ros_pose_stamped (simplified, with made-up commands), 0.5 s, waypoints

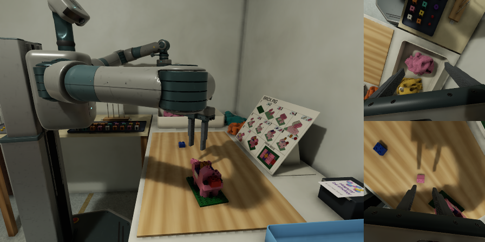R 546 -222 106, -1 -1 -100, 52 -85 0, 50. L 539 480 291, 0 0 -100, -35 94 0, 128. Base. Camera 279 -931 429, 26 92 -28, 96 -27 2
right_pose: {position: {x: 0.5459, y: -0.2223, z: 0.1061}, orientation: {x: 0.962, y: 0.272, z: -0.004, w: 0.003}}
right_gripper: {position: 0.0503}
left_pose: {position: {x: 0.5394, y: 0.4801, z: 0.2909}, orientation: {x: 0.179, y: -0.984, z: 0.002, w: 0.000}}
left_gripper: {position: 0.1280}
base: {forward: 0.0000, left: 0.0000, turn_left: 0.000}

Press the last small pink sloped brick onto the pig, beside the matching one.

right_pose: {position: {x: 0.5509, y: -0.1967, z: 0.0641}, orientation: {x: 0.952, y: 0.305, z: -0.002, w: 0.000}}
left_pose: {position: {x: 0.5395, y: 0.4793, z: 0.2908}, orientation: {x: 0.175, y: -0.985, z: 0.002, w: -0.001}}
base: {forward: 0.0000, left: -0.0008, turn_left: 0.000}
